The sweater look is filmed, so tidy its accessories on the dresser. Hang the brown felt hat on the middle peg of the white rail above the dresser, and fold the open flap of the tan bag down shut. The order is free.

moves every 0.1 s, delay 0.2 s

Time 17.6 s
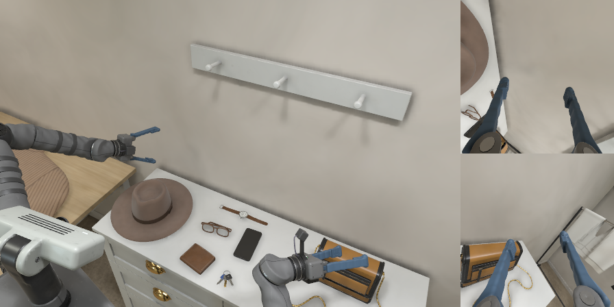C539 R591718399594514530532438428100e536748306 L427726542569539561519409536124e330653456

L516505495501502499500e515498506
L512504496
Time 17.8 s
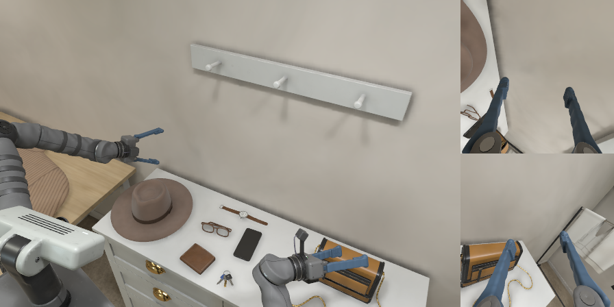C539 R592718399594514530532438428100e536748306 L431727541569538561519408535124e334652457

L509503497
L505502498500501500500
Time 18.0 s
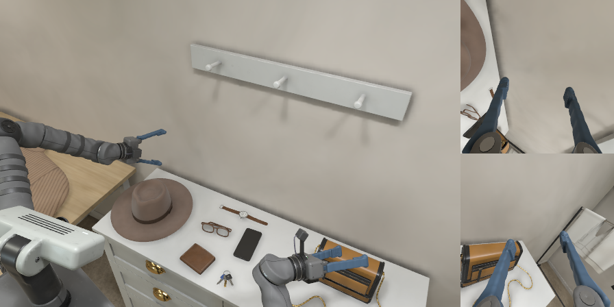C539 R591718399594514530532438428100e536748306 L433728540570538561519408535124e336652458

hold
hold
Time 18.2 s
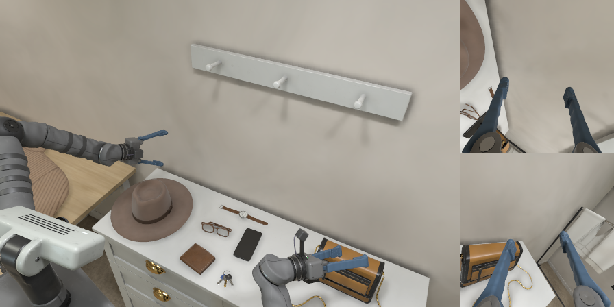C539 R592718399594514530532438428100e536748306 L435728539570537560519408534124e338651459

L500500500
hold
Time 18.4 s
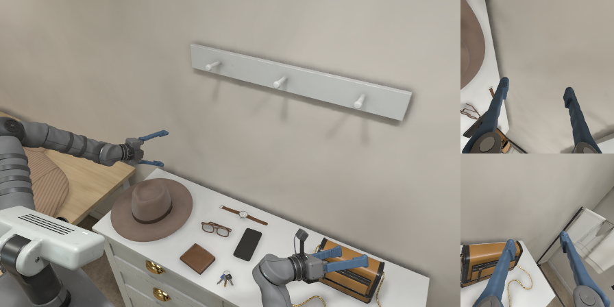C539 R592718399594514530532438428100e536748306 L435728539571538560520408534124e338651459

hold
L501505501
L503512502
L506524505
L509535507
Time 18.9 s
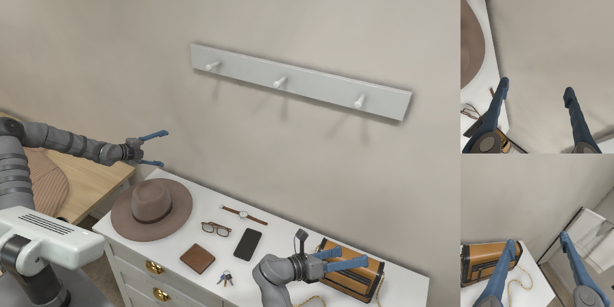C539 R591718399594514530532438428100e536748306 L435729539571538560520408534124e338652459

L512548510
L514557511
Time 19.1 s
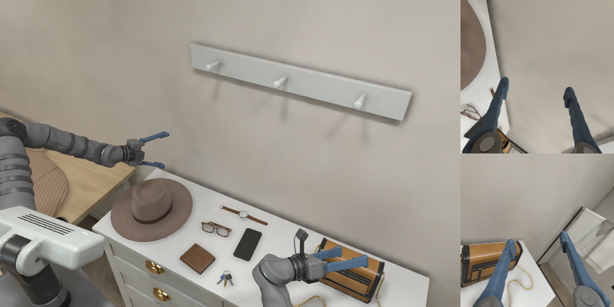C539 R591718399594514530532438428100e536748306 L436731540571538560520408534124e340653461

L512559510
L508556506
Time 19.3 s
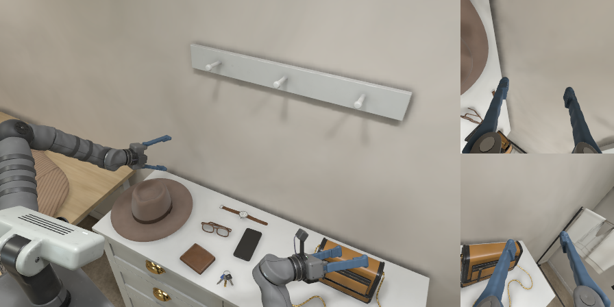C539 R591718399594514530532438428100e536748306 L437738541571538560520408534124e342657464

L500547499
L491537492
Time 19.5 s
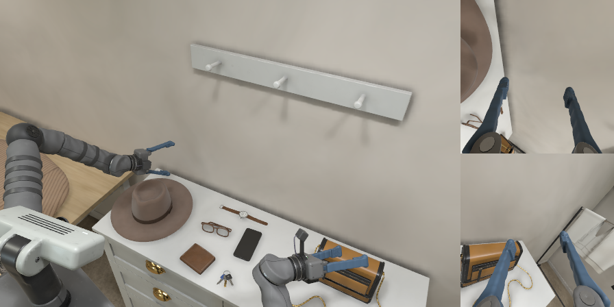C539 R592718399594514530532438428100e536748306 L440747543571538560520408534124e346664468

L483525485
L477516480
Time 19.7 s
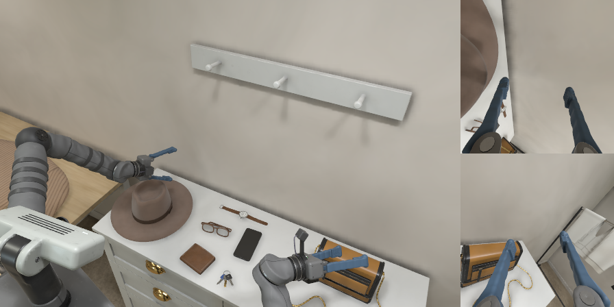C539 R592718399594514530532438428100e536748306 L440755544571538560520408534124e348670471

L473508477
L469508474
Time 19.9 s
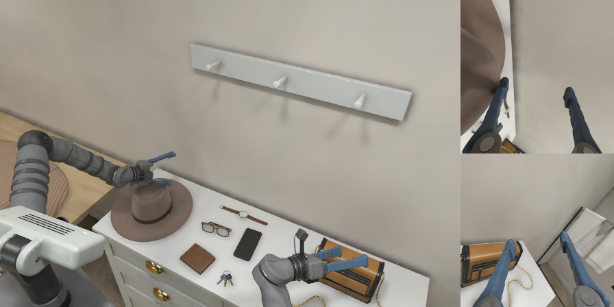C539 R592718399594514530532438428100e536748306 L438760542571537560520408534124e347673472

L467507472
R500500500 L467506471
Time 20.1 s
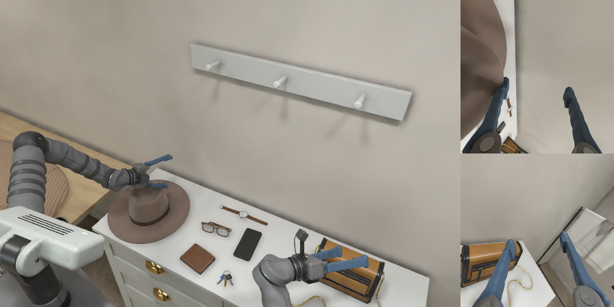C539 R592718399594514530532438428100e536748306 L435761539571537560519408534123e343672471

L467505472
L468503472500500499485
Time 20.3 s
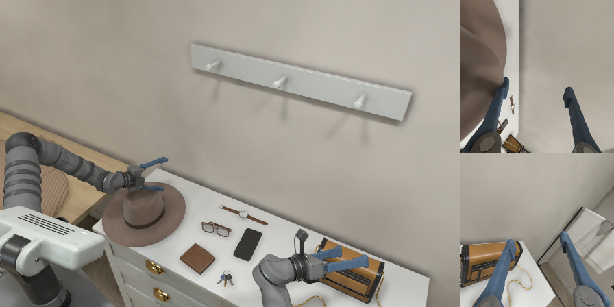C539 R592718399594514530532438428100e536748306 L430761535571537560520408534123e338672469

L471498475500500499500
L474492477500500499460e477489483
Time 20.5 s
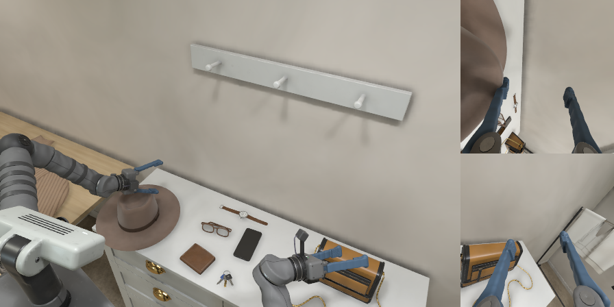C539 R592718399594514530532438428100e536748306 L425761530570538560520408534123e333672466

L479484480500500499460
L481476483501500499460
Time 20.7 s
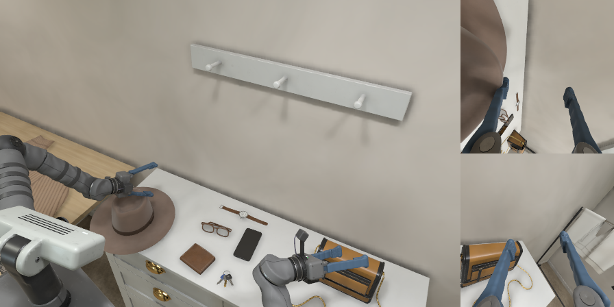C539 R592718399594514530532438428100e536748306 L420761527570537560520408534123e328671464

L476476479501500499466
L467480473502500499500
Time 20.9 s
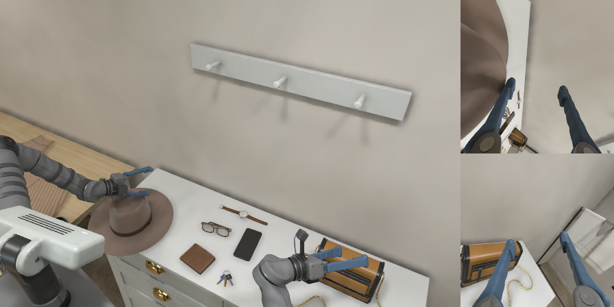C539 R592718399594514530532438428100e536748306 L416760523571537560519408534084e325669461

L455490463503500498500e480478474
L446499455504500498500e480483475
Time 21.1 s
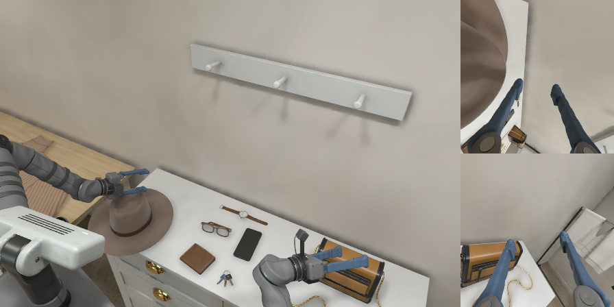C539 R592718399594514530532438428100e536748306 L413756520571537560519408534055e323664458

L440505448505500497500e481488477
L436509445505501497500e483493481
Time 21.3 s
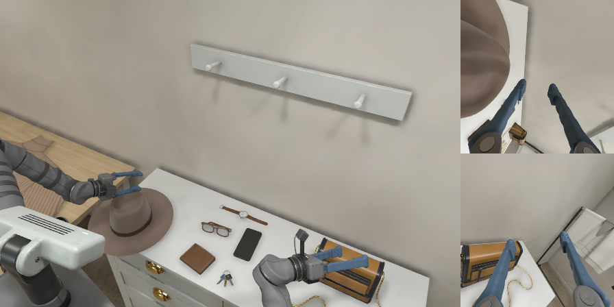C539 R592718399594514530532438428100e536748306 L407753515571535561519407532050e320660454

L436513444506501496500e483502486
L437519445506501496500
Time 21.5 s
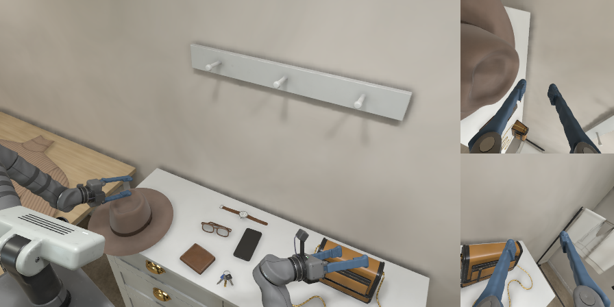C539 R592718399594514531532438428100e536748306 L398754508571533562518406530050e317658450

L440526447507501495500
L443534449508501494500
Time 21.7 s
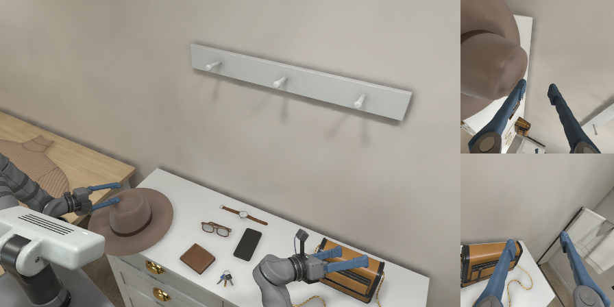C539 R592718399594514531532438428100e536748306 L388755499572530562516405527050e315657447

L445542452510501494500
L446548453510501494500
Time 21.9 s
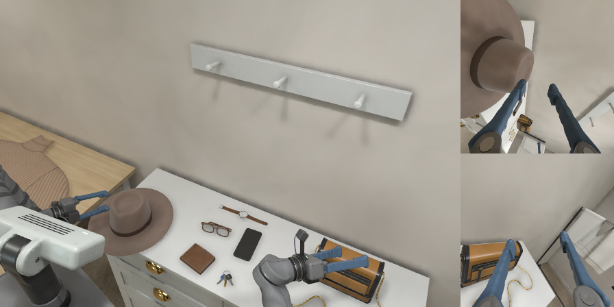C539 R592718399594514531532438428100e536748306 L378759491573526563514404524050e311660446

L449552454511501494500
L453553457510501494500
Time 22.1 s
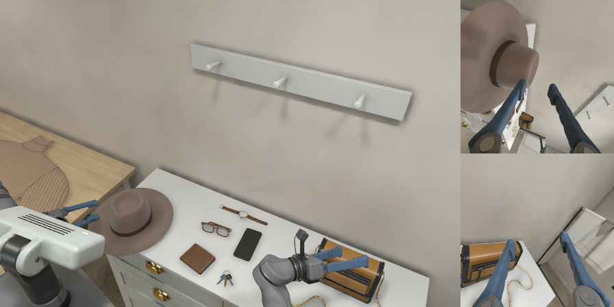C539 R592718399594514531532438428100e536748306 L369765484574520564510402519050e307669447

L463555465510501494500
L474556474509501495500
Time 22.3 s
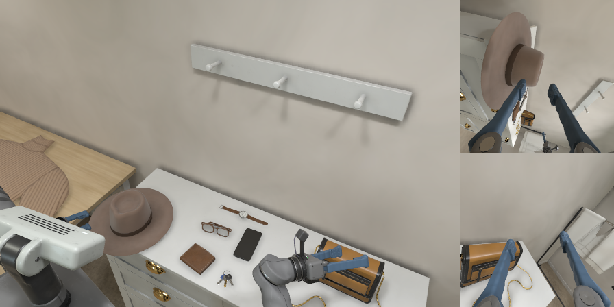C539 R592718399594514531532438428100e536748306 L361772477575514565507401513050e304681448

L487555486508500496500
L497550496506500497500
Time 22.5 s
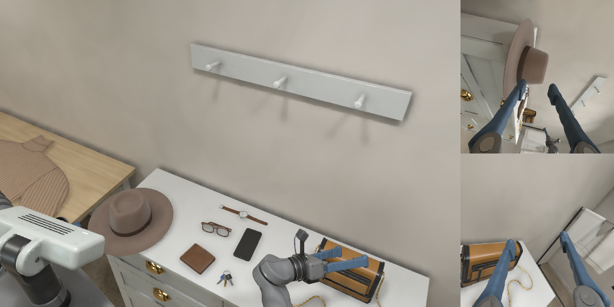C539 R592718399594514531532438428100e536748306 L354781471576508565504400508050e302694448

L503540502504500498500
L505529504503500499500
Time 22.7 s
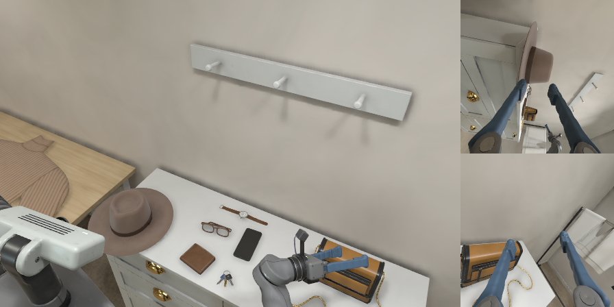C539 R592718399594514530532438428100e536748306 L351789468576503565501400503050e301707447

L504517504
hold
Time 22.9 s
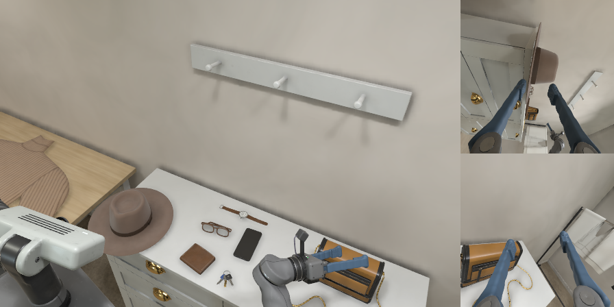C539 R592718399594514530532438428100e536748306 L351796467577500564499400500050e302716446

L501503501500499500500
hold
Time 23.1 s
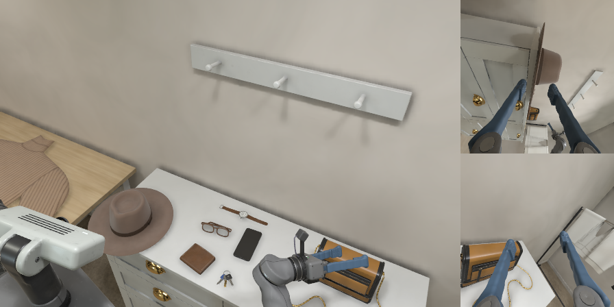C539 R592718399594514530532438428100e536748306 L352800468577498564499400499050e303720445

hold
hold
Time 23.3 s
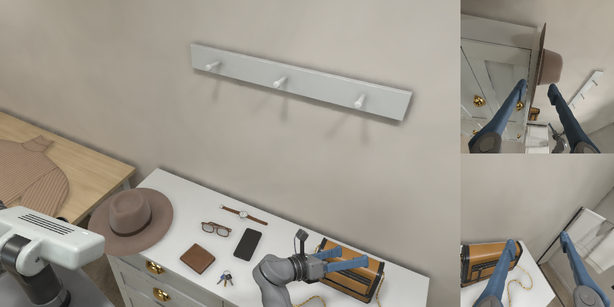C539 R592718399594514530532438428100e536748306 L352800468576498565499400498050e303720445

L503500503
L507500507
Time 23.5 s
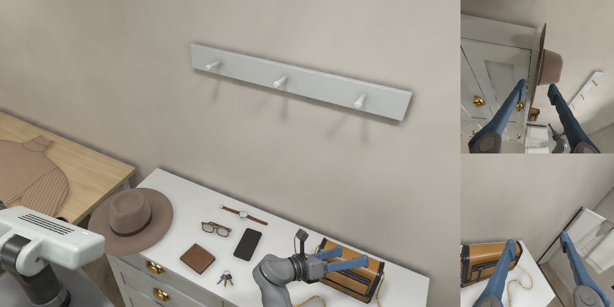C539 R592718399594514530532438428100e536748306 L352801468576498565499400499050e303720445

L514500514
L520500519
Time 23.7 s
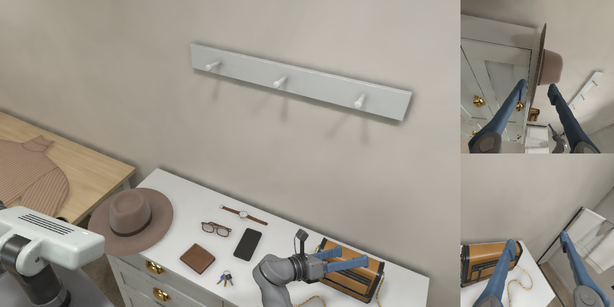C539 R592718399594514530532438428100e536748306 L353801469576498565499400499050e303720445

L524500522
L526499523
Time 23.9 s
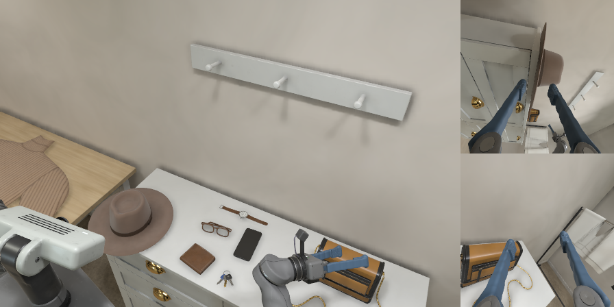C539 R592718399594514530532438428100e536748306 L355801471576498565499400499050e303720445

L525499522
L523499520
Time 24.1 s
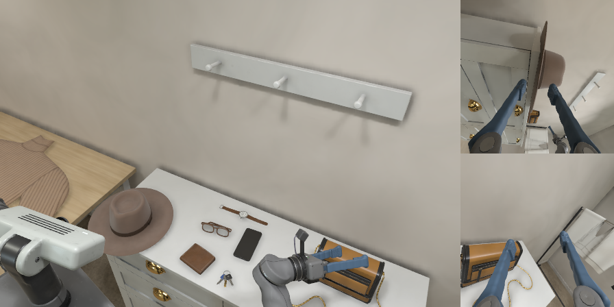C539 R592718399594514530532438428100e536748306 L359801474576498565499400498050e304720446

L518500516
L513500512
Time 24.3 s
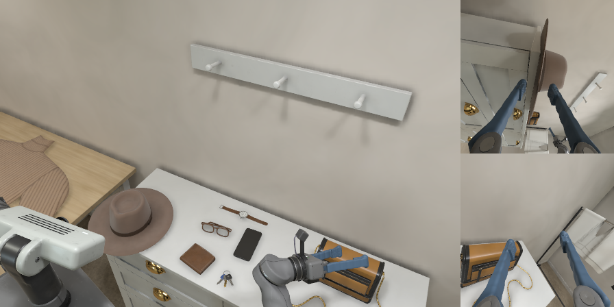C539 R592718399594514530532438428100e536748306 L363800478576498565499400498050e304720447

L508500507
hold
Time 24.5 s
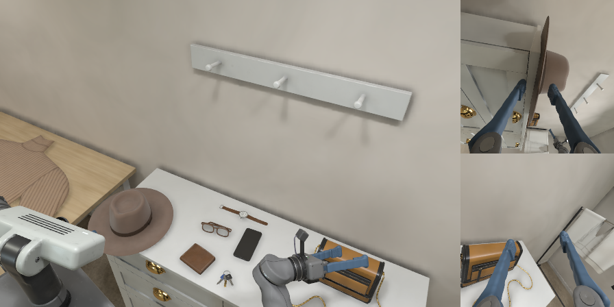C539 R592718399594514530532438428100e536748306 L365800480576498565499400498050e305719447

hold
L500500500500500500460
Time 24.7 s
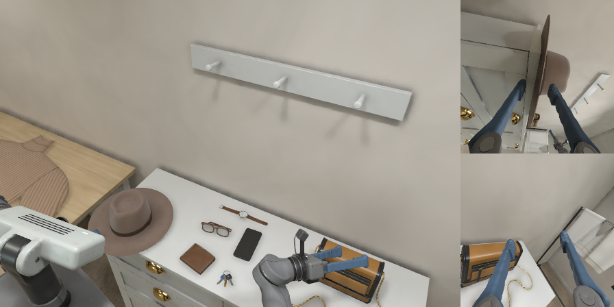C539 R592718399594514530532438428100e536748306 L367800482576498565499400499050e305719448

L500500500500500500460
L500500500500500500460
hold
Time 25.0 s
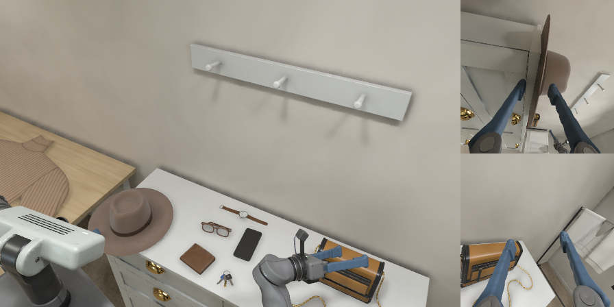C539 R592718399594514530532438428100e536748306 L367800482576498565499400499050e305719448

L500500500500500500463
hold
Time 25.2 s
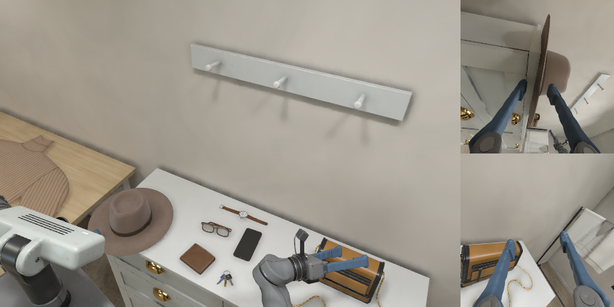C539 R592718399594514530532438428100e536748306 L367800482576498565499400499037e305719448

hold
hold
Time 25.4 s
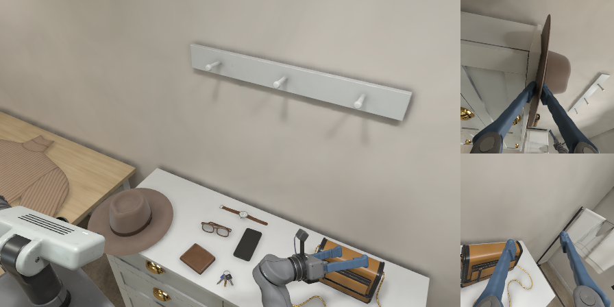C539 R592718399594514530532438428100e536748306 L367800482576498565499400499004e305719448

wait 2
L500495500
L500488500
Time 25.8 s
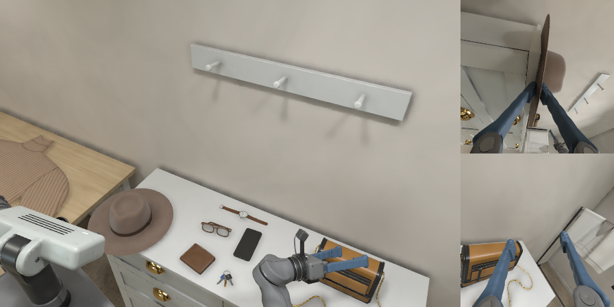C539 R592718399594514530532438428100e536748306 L367800482576498565499400498003e305720448

L500476500
L502464500
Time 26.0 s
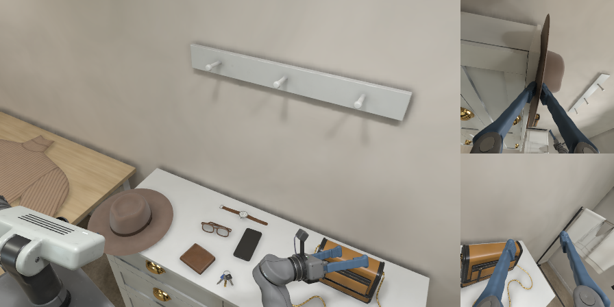C539 R592718399594514530532438428100e536748306 L367800482576498565499400499003e305719448

L508451499503501499500
L516443498506502499500
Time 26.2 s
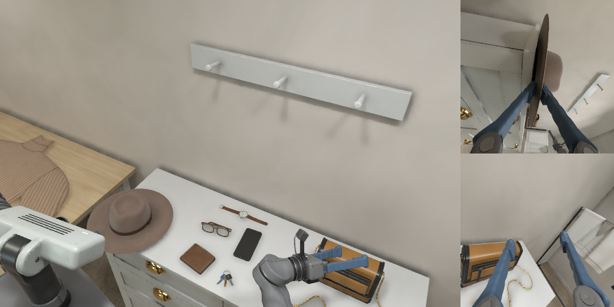C539 R592718399594514530532438428100e536748306 L367796482576499565499400499003e304716448

L528438497511504498500
L540437496515505498500
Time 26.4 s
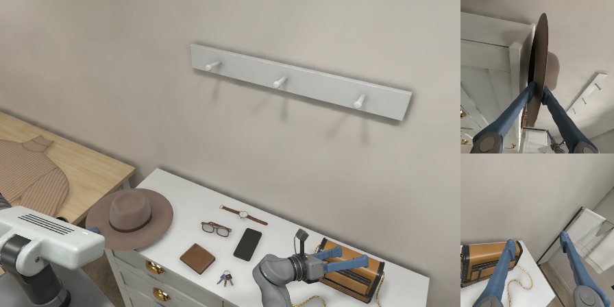C539 R592718399594514530532438428100e536748306 L368789482576498565499400498003e303710448

L550437496518506497500
L556438495520507497500
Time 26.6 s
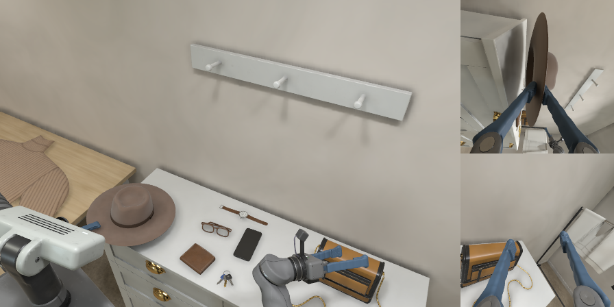C539 R592718399594514530532438428100e536748306 L372779481577495563499400493003e302703448

L559438494521507497500
L560438494522507497500
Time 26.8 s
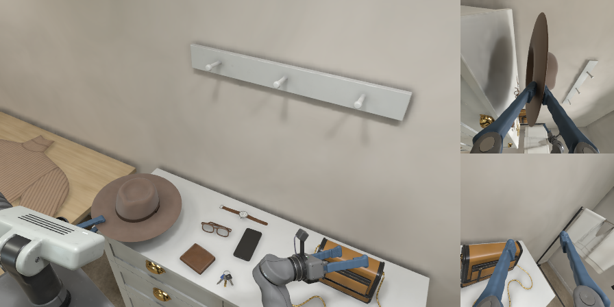C539 R592718399594514530532438428100e536748306 L380769481579488560498401484003e302699448

L561438494522507497500
L561438494522507498500
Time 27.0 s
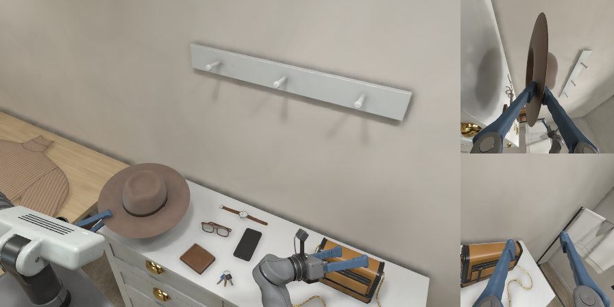C539 R592718399594514530532438428100e536748306 L390760480581481555496404473003e302697448

L561439494522506498500
L561439493522506498500
